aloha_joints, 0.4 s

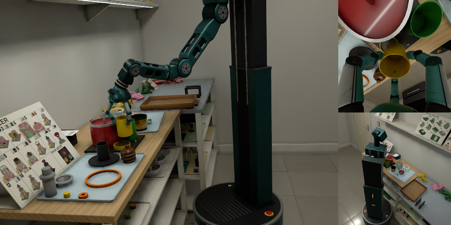R joints -12 40 66 -19 -71 -151, 643 84 916, -1 -1 -100, -96 29 1, 61, tips 0 -38 152, 34 19 152, -34 20 152. Torso joints 713. Base. Camera 991 1482 1320, -37 -89 -26, -91 40 -9
[-0.210, 0.702, 1.148, -0.340, -1.246, -2.630, 0.41, 0.000, -0.038, 0.152, 0.034, 0.019, 0.152, -0.034, 0.020, 0.152, 0.713, 0.000, 0.000, 0.000]

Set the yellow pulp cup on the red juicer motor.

[-0.180, 0.744, 0.935, -0.271, -1.020, -2.714, 0.31, 0.000, -0.025, 0.148, 0.016, 0.010, 0.146, -0.018, 0.010, 0.147, 0.713, 0.000, 0.000, 0.000]
